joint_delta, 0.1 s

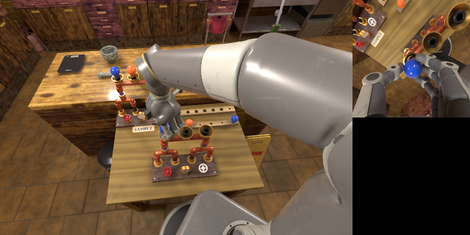R joints -33 9 34 112 -26 72 153, 250 406 392, 0 -1 -100, -22 -98 1, 41, tips 0 -29 175, 30 19 176, 0 36 179, -30 18 176. Torso joints 844. Base. Head 32 55. Camera 0 195 922, 48 30 -82, 53 -85 0

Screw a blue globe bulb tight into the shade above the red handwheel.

R489499483500509497641485t500515495i500501500m500480496r500498499 B500500500 E499500
